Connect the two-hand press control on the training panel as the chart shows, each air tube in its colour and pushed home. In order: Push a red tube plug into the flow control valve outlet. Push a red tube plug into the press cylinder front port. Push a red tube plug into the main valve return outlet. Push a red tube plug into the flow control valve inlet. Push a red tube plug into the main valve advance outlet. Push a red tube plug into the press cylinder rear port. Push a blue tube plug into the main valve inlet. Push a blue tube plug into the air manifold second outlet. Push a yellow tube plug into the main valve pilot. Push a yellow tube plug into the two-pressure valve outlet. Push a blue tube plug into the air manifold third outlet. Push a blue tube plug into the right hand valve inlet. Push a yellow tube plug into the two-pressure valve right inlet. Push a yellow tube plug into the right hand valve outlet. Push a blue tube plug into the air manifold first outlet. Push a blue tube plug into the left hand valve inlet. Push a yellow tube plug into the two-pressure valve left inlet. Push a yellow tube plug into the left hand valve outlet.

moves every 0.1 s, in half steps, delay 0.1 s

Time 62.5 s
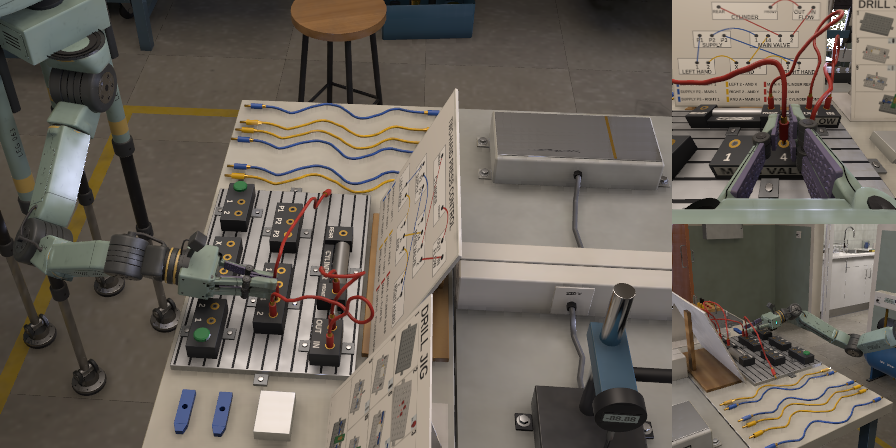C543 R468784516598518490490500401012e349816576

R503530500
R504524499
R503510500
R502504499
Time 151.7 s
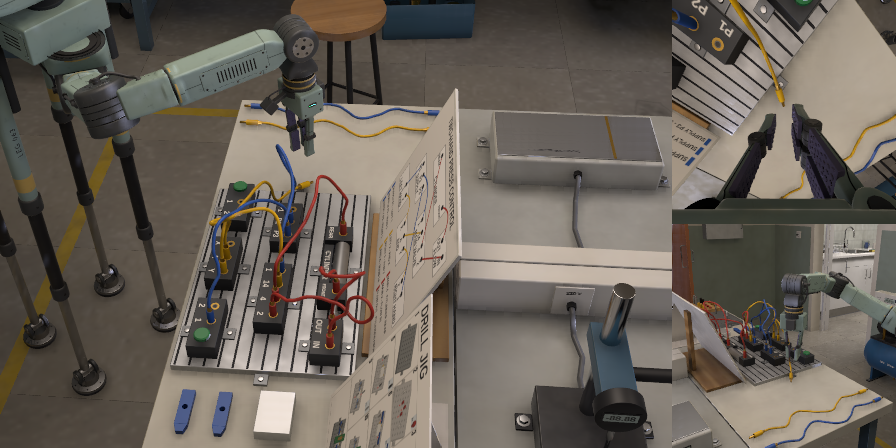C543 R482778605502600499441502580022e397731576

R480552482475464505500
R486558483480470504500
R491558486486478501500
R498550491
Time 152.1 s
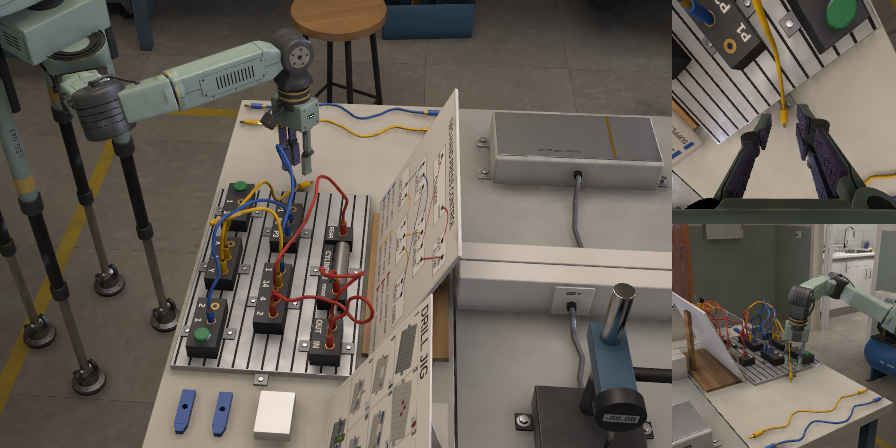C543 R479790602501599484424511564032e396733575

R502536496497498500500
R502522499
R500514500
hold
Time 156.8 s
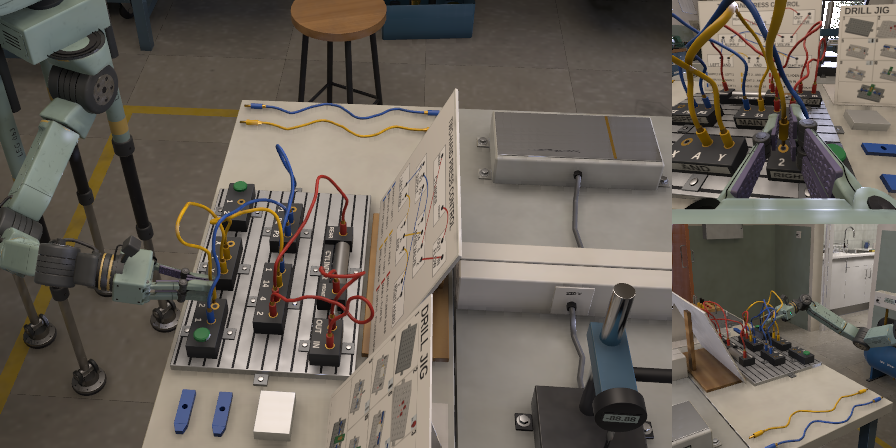C543 R442779512598522499499501400012e334809576

hold
hold
hold
R500508503496500498500
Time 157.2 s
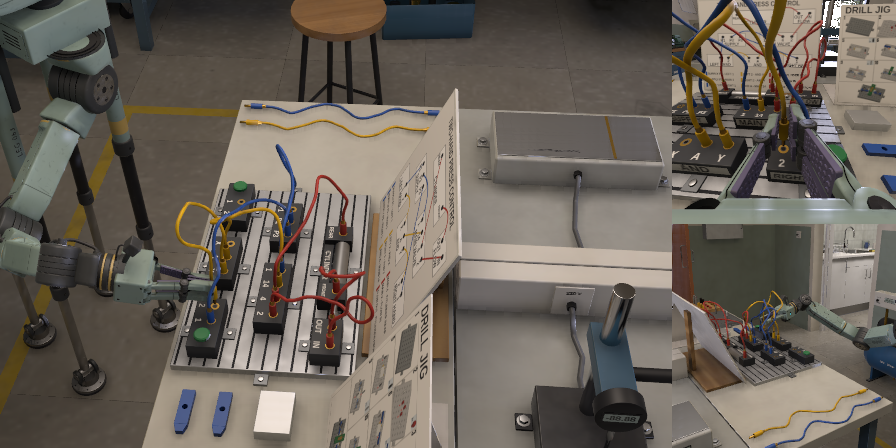C543 R442779512598522499499501400012e334809576

R500518503493500498500
R498524501
R500524500
R503528500
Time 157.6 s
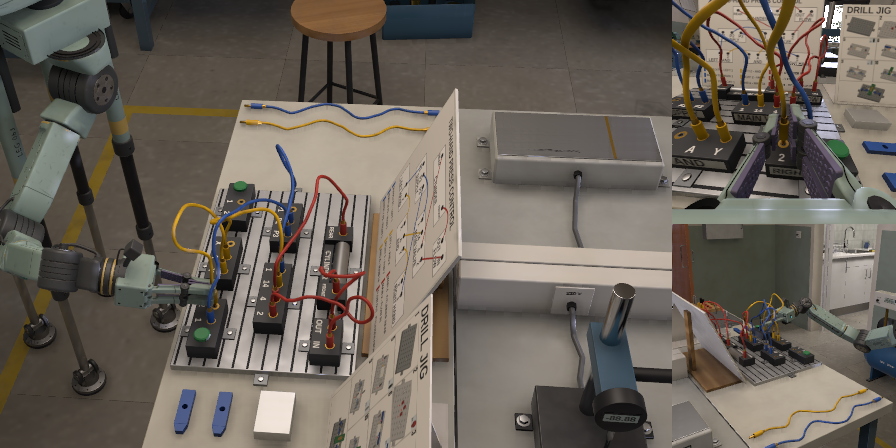C543 R442783512598520498499498400012e334812578

R504536499
R504528499
R504522499
R503510500
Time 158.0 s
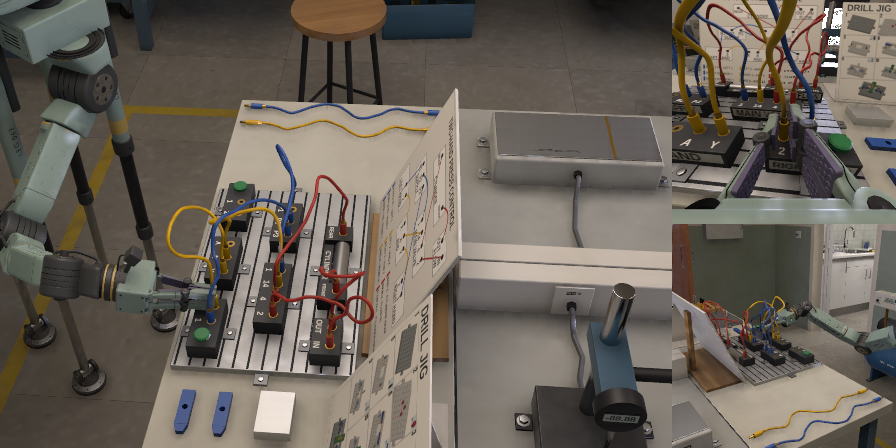C543 R441785512598519498499497400012e334814579

R502504499
R502502499
hold
hold
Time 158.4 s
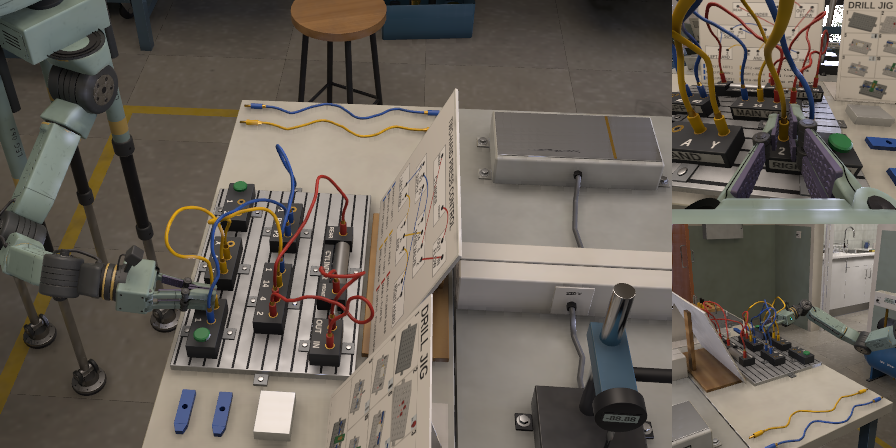C543 R442785512598521499499498400012e334813579

R502502499500500500510
R500502500500500500508
hold
hold
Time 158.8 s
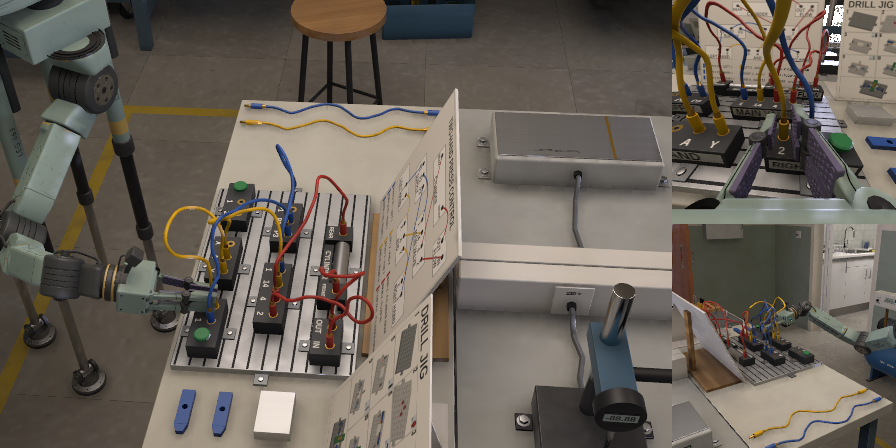C543 R442786512598520499499498400020e334813579

R497496500
R490492500
R473482502
R452468501
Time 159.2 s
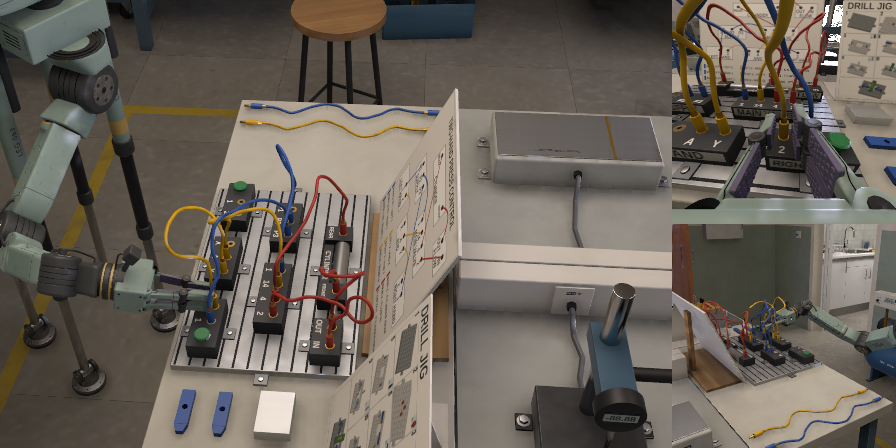C543 R439784512598521498499498400020e333813579

R432456509500500503500
R416450520498500507500
R413452542500500516500
R428464569502500527500
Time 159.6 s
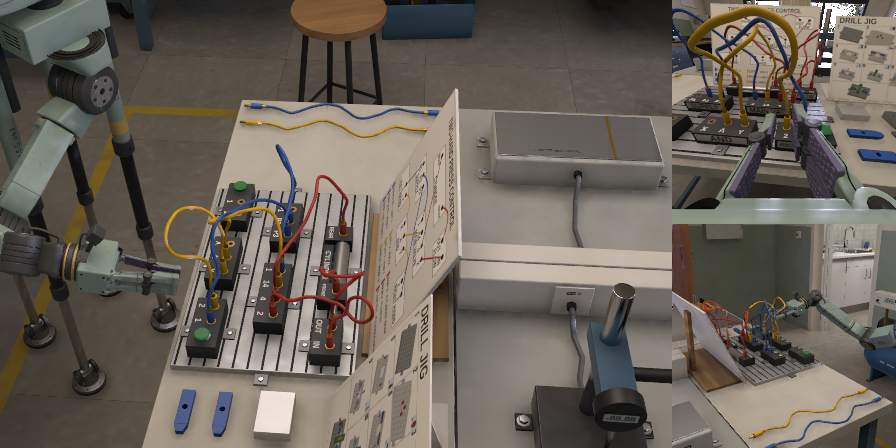C543 R422774517597526498498497400020e322808582

R453478595499500537500
R484492614500500544500
R507500623502502547500
R521506627502502547500
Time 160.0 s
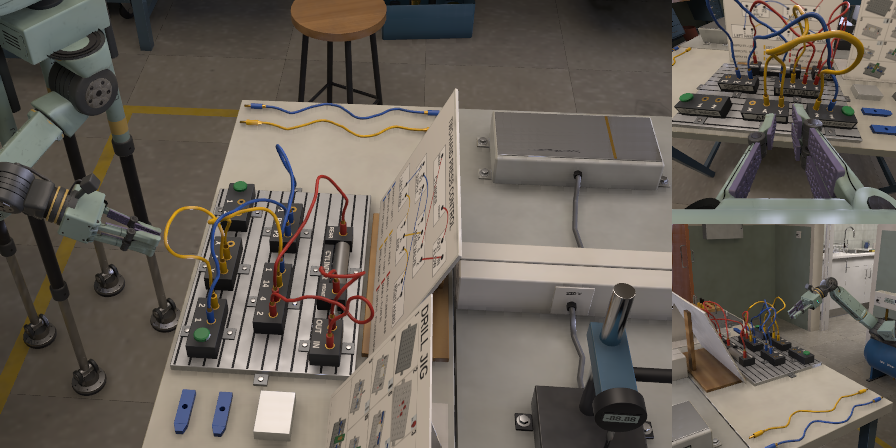C543 R417771540584554496497497400020e309795584

R530508628502502547500
R535506629501502548500
R536506626502502547500
R534506624504502546500
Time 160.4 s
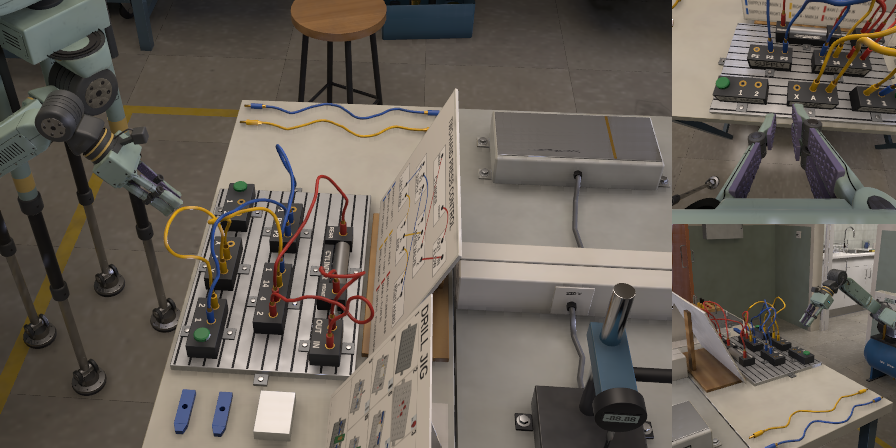C543 R423772567561579494495496400020e310772579

R534506627502502547500
R533504626504504546500
R534504627504504546500
R534504624504502546500e639382484
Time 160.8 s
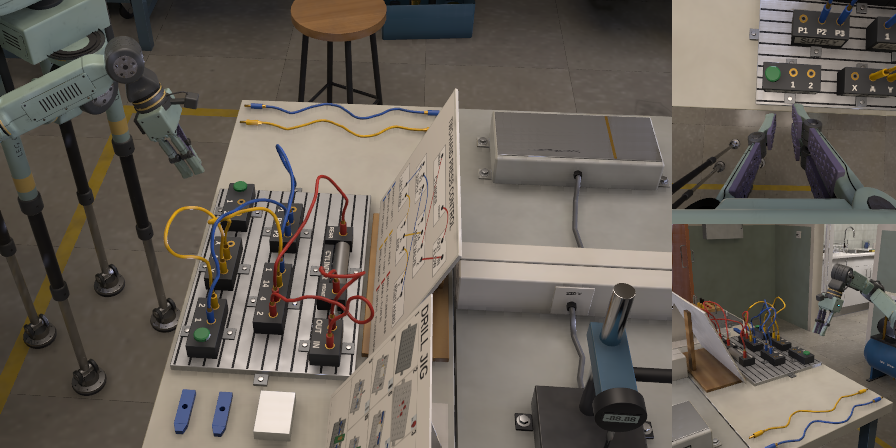C543 R430773594530595494493496400020e329741572

R533502626504502546500e666414486
R532502624504504543500e672430502
R533502626504504543500e678448512
R534502624505504537500e685490514
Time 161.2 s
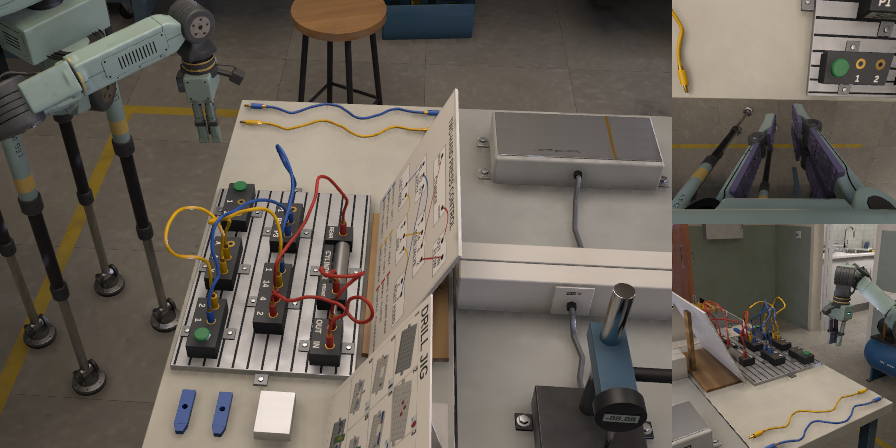C543 R437774621496600495492495400020e366725572

R536502626504504527500e674510523
R536504626503502516500e651512537
R534504627501502507500e639518547
R536508626e625514558
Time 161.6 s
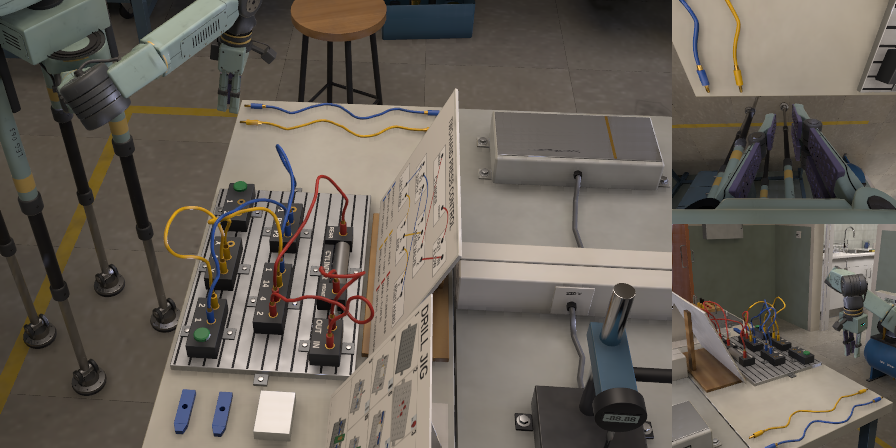C543 R444774649481598496490494401020e401727580

R535514619502502499500e602504564
R533522613e600520566
R528526594502502499500e584526558
R521522563e550514542
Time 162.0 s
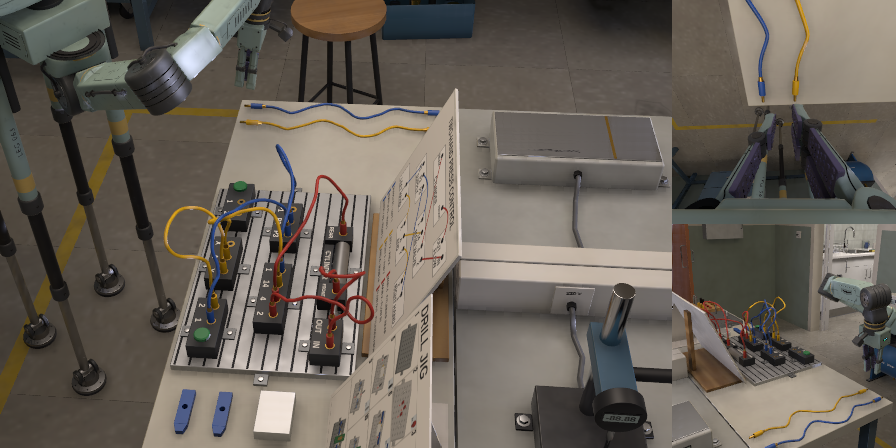C543 R451778672480598496489494401020e422730595

R512514537e525504524
R506506513e508502506
hold
hold
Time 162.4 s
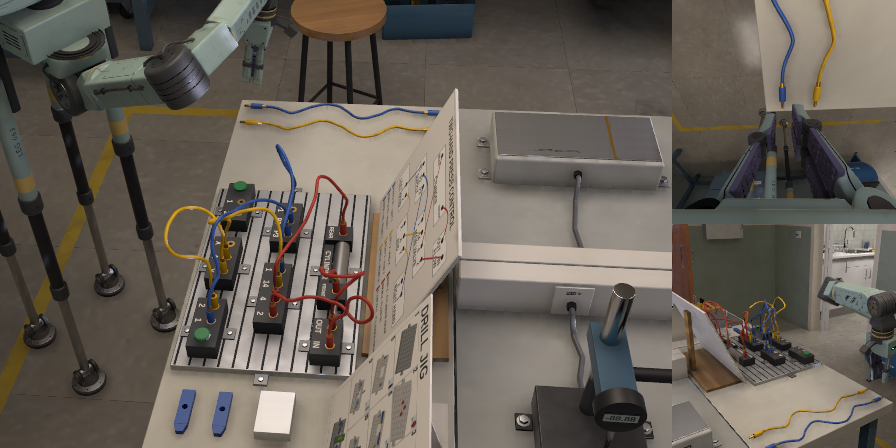C543 R453780677481598496489494401020e426730598

R500500500
hold
hold
R507510499500500500504
R512524498
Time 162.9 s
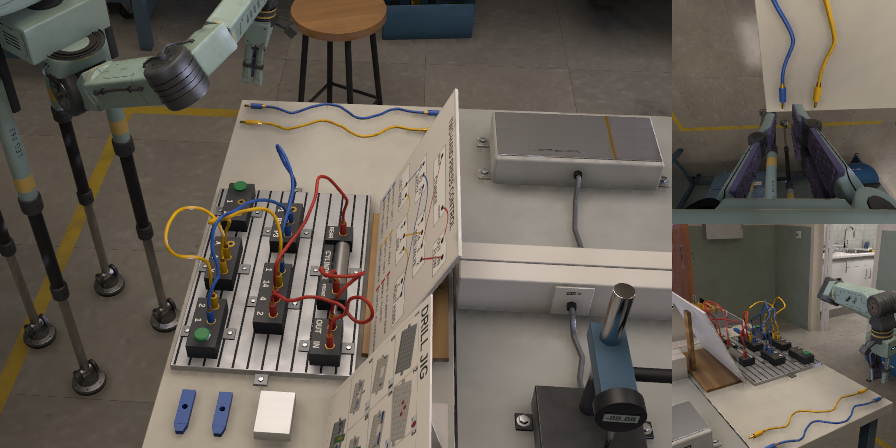C543 R453781677481598497489495401021e426731598

R517542499500498500500
R519554498
R514556499
R509552498
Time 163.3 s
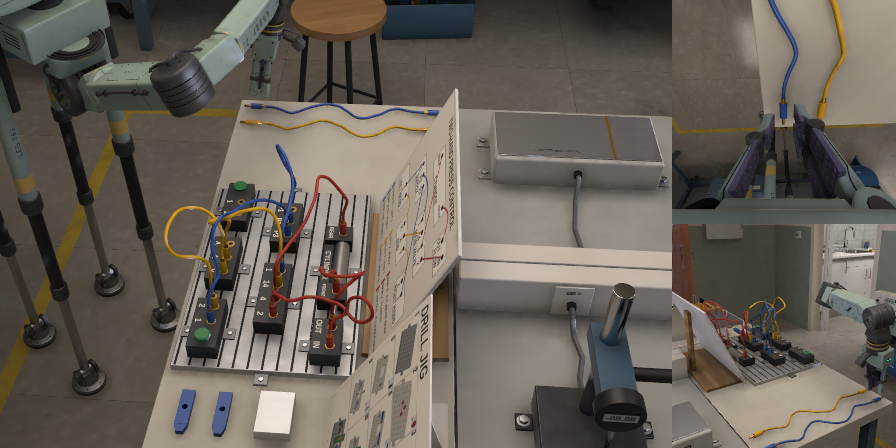C543 R457792677481598497490494401024e428736598

R505544496
R503534497
R500520500
R500508500
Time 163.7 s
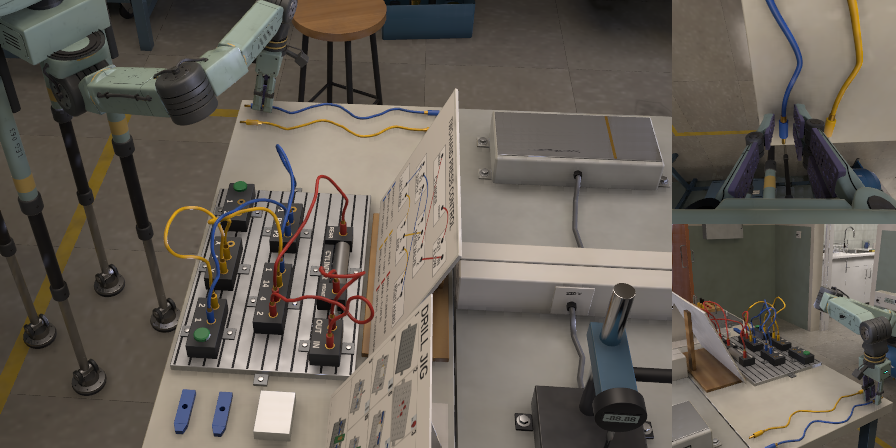C543 R457799676481598497490495401024e429739597

R500504500
hold
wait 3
R500502500500498500476
hold
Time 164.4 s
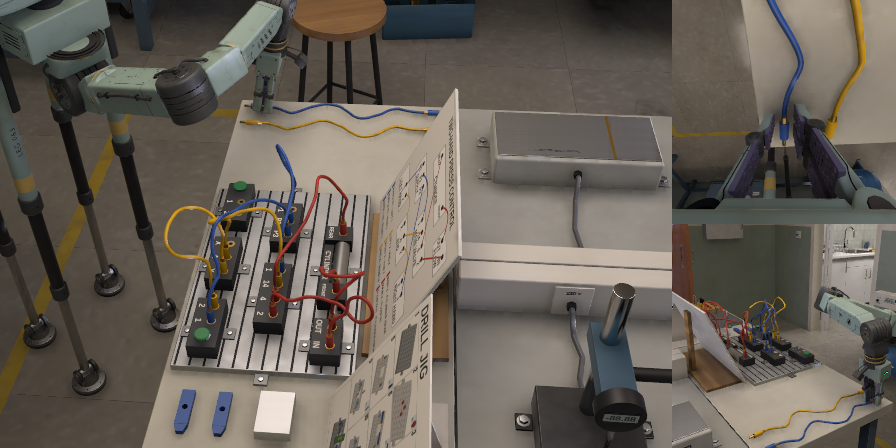C543 R457799676482598496490494401024e429739597

R500502500
hold
hold
R500502500
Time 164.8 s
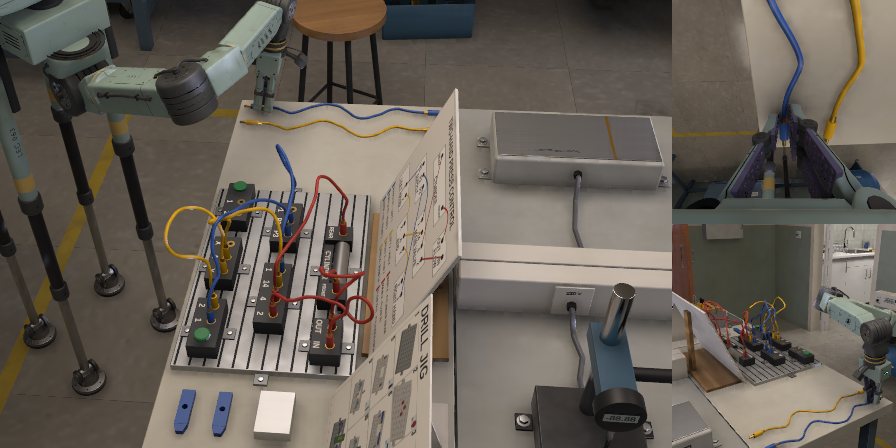C543 R457799676482598496490494401012e429739597

hold
hold
R500496500
R500486500
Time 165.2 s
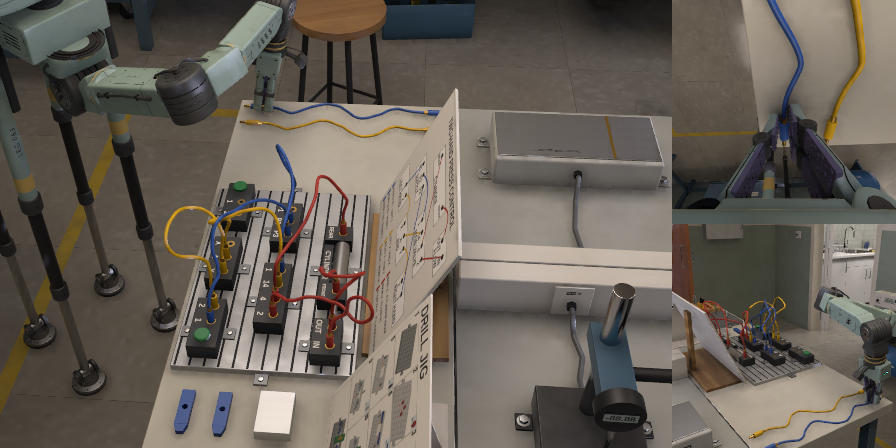C543 R457799676482598496491494401012e429739597

R497466497
R496444488
R492426471502496499500e473478483
R486416452502494499500
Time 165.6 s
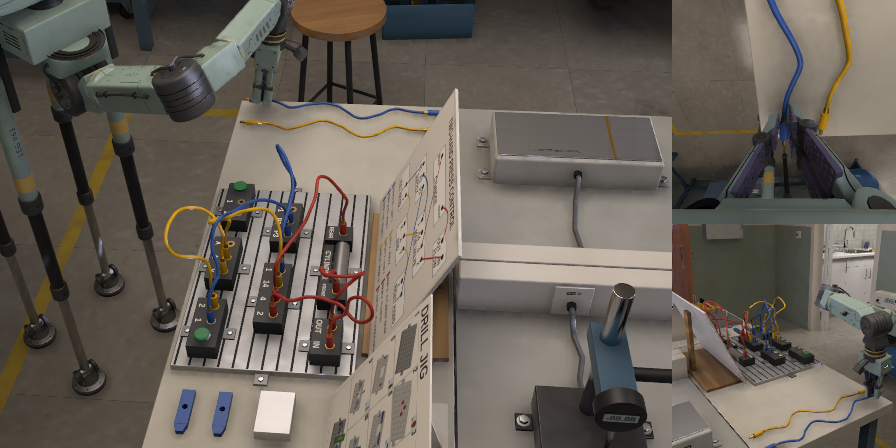C543 R457790674482598496491495401012e426735595

R479420430502492496500
R473436411500490490500
R472458396499490477500
R472476386500490462500e379530413
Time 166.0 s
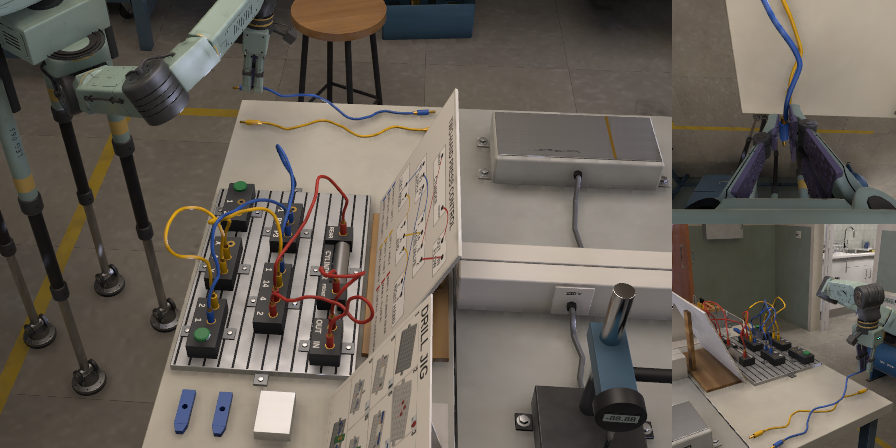C543 R452775658489599497497497400012e409732582

R476486382499488452500e364556410
R484492379500490446500e352584417
R494494376502490442500e325592431
R502494377503490441500e324604458
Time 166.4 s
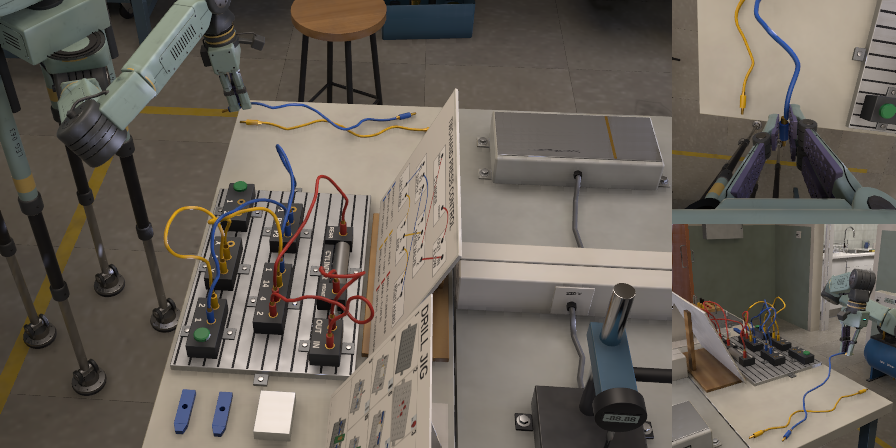C543 R448772632527596499504498400012e375749564

R509490379504490442500
R514492378504490442500
R516492374506492441500
R515490376507492442500
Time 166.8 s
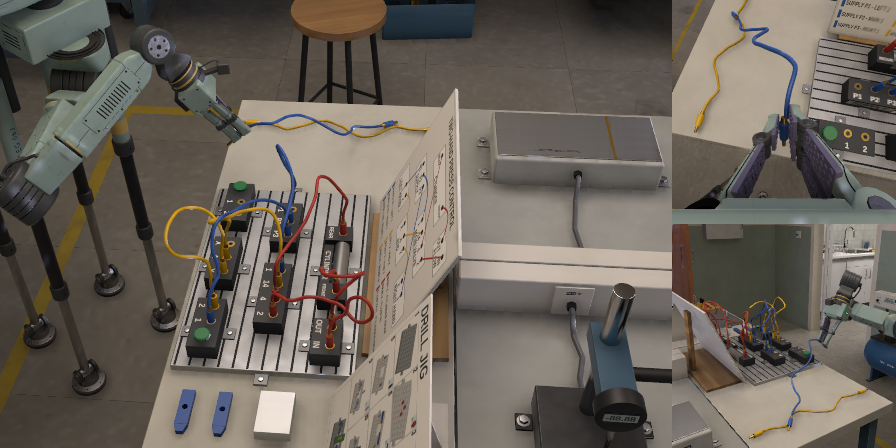C543 R450770606565576506511498401012e346783564

R519492381509492441500
R527498388510494440500
R544508405508498444500
R566520433508500452500
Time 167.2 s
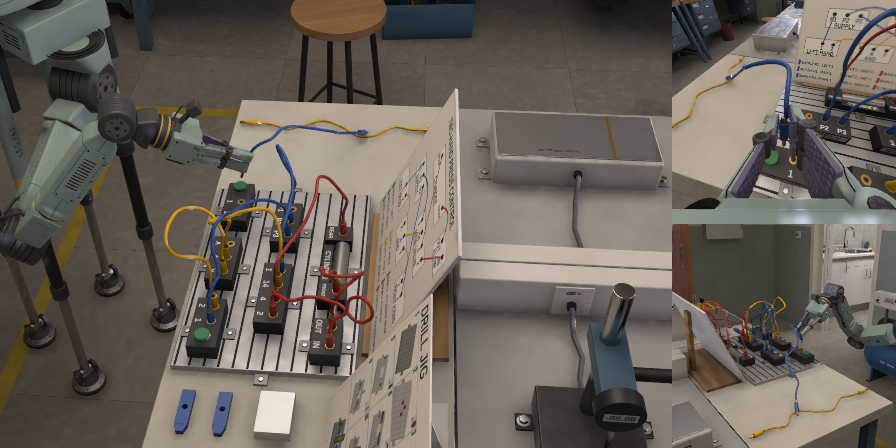C543 R455769580591540515516499401012e342817578

R580532465507500468500
R579540492505500483500
R562536506
R539526510
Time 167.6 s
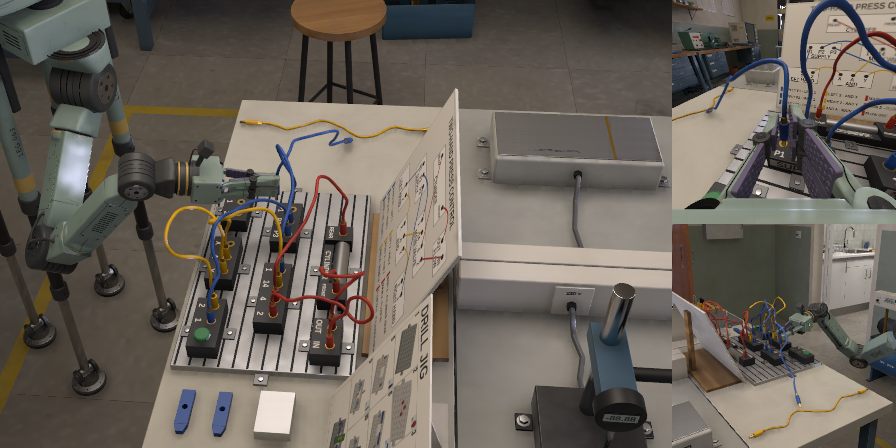C543 R470776573597520516516500401012e352828585

R518516509
R505508503
hold
R501500502502500499500
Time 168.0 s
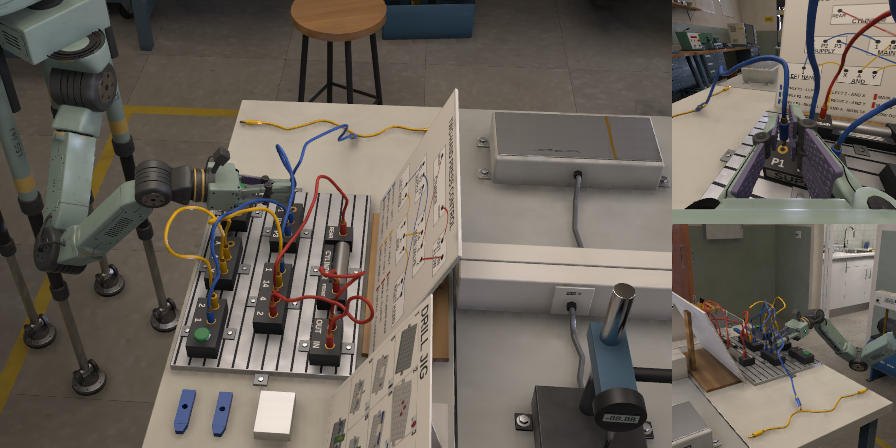C543 R474779574597520516516500401012e353829585

hold
hold
hold
hold
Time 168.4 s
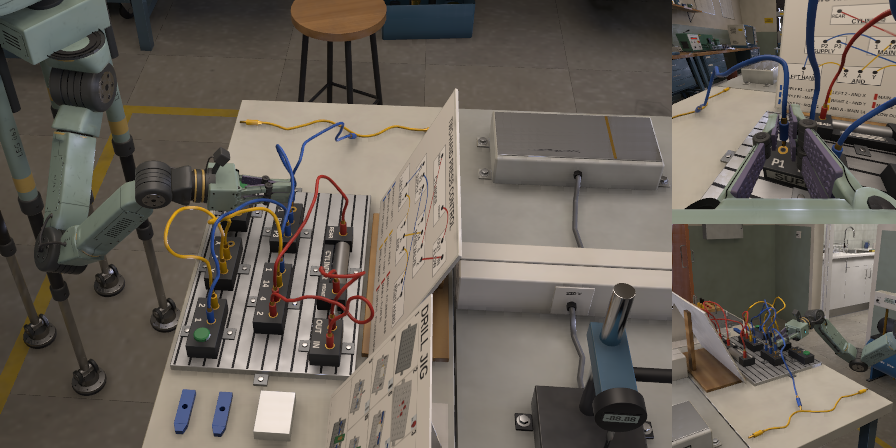C543 R474778574597519516516500401012e353829586

R501510502
R501518504499500498500
R500522503
R500524500
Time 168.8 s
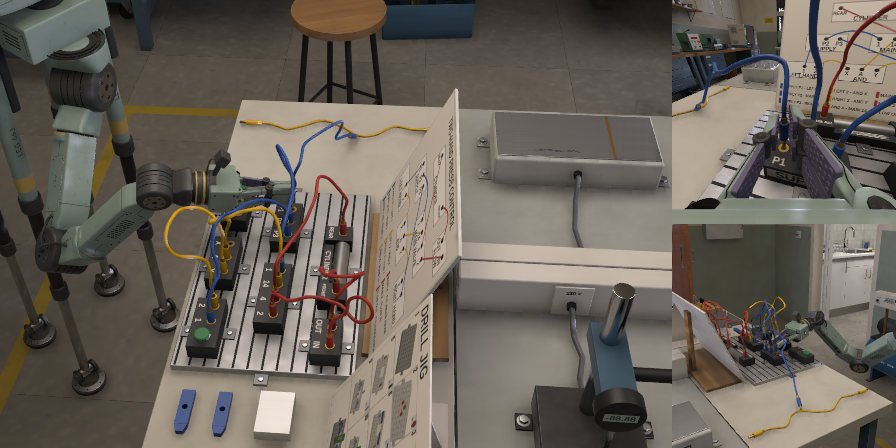C543 R474781575597519516516499401012e352832588

R502530499
R503534500
R504526502
R504518502501498504500
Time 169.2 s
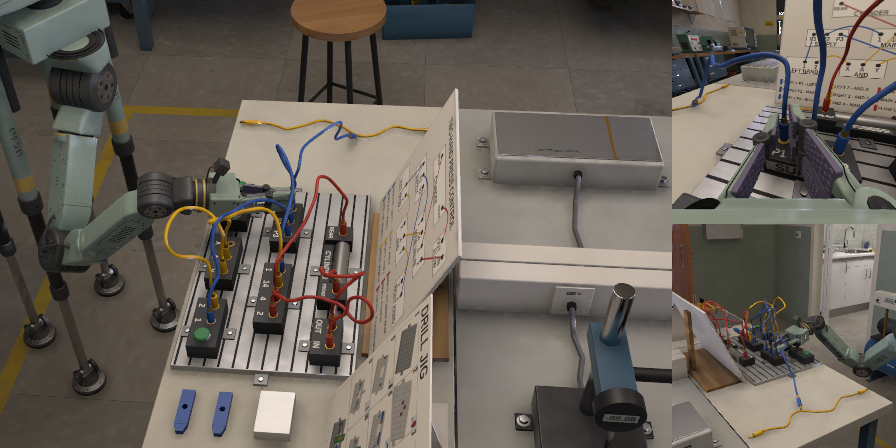C543 R474785574597517515516499401012e352836592

R503508500
R503504500
R501502502
hold
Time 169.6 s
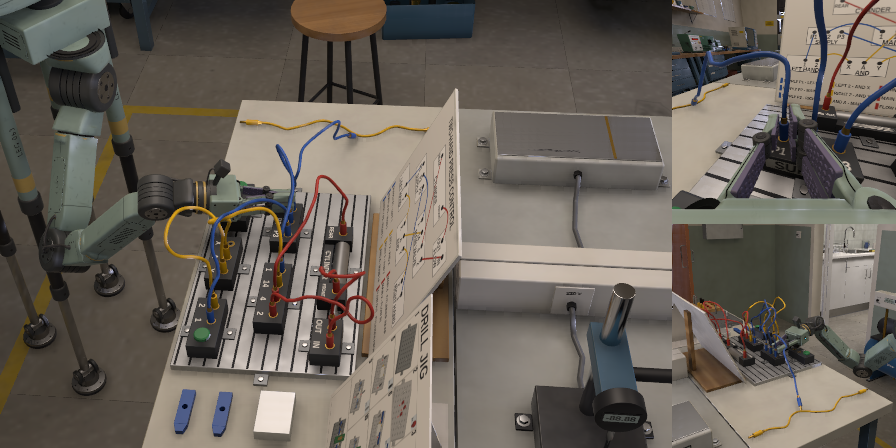C543 R474785574597518516516499401012e352835591

hold
R501502502501500502510
R501502502501500502508
hold
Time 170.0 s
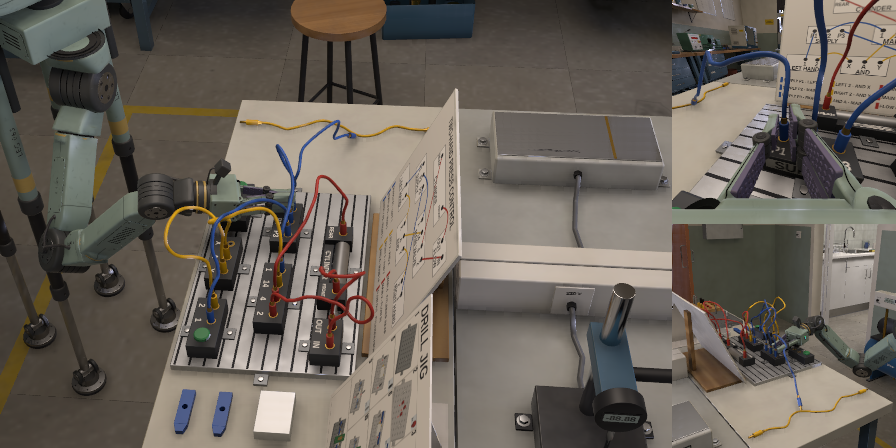C543 R474785574597518516516500401016e352835591

hold
R496498498
R490494498
R476484496
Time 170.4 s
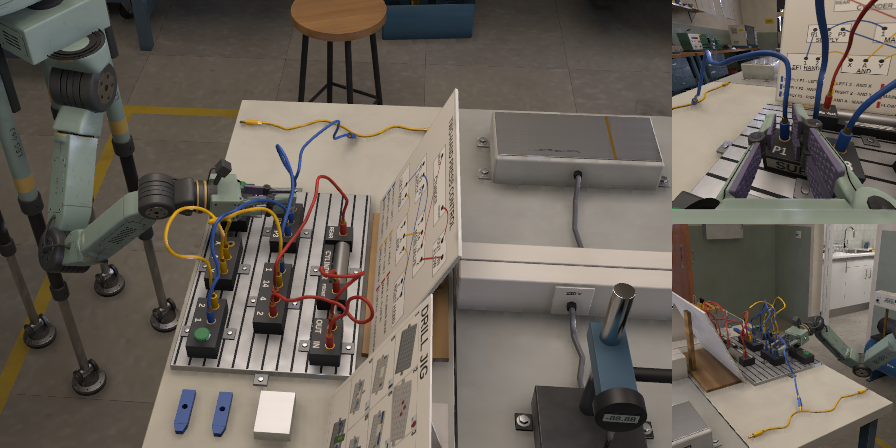C543 R473785574597518516516500401020e352834591

R458470493498500501500
R443460497499500508500
R440454505498502520500
R450456521497510531500
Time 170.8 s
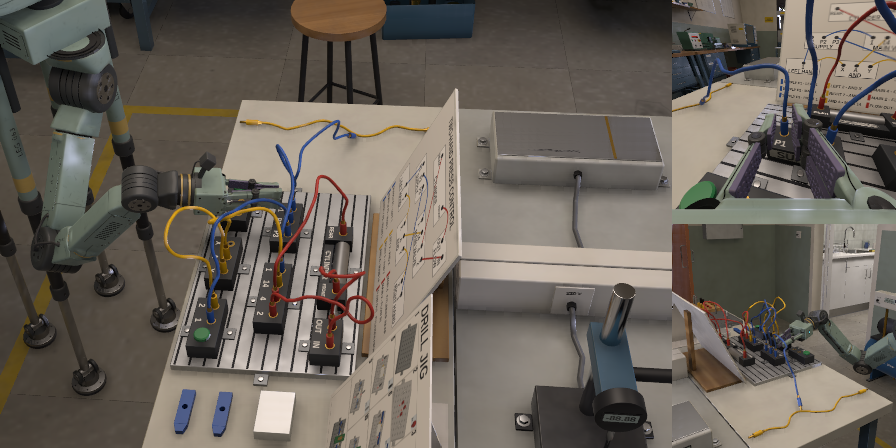C543 R464778574596523515516500401020e345828586

R474466537497522544500
R499478552499536550500
R519488562502548550500
R532496567507556546500
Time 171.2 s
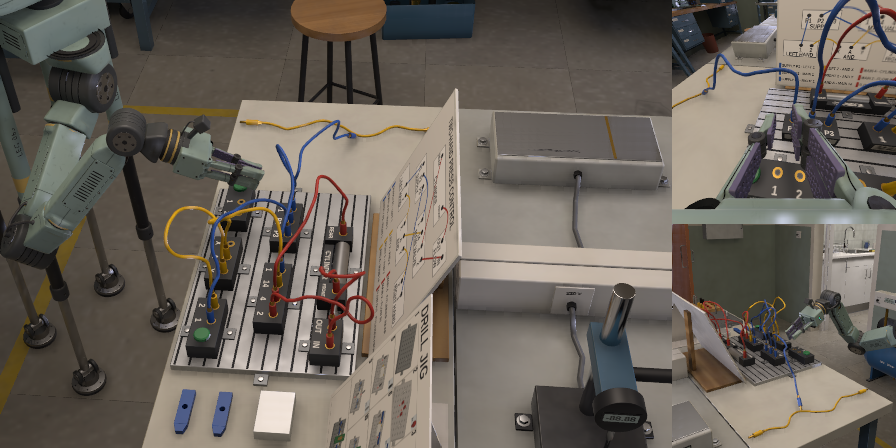C543 R459772582585553496495501400020e347799568

R534500567511560542500
R534500567516562541500
R536500566519562539500e657350509
R536500569523560535500e627346533
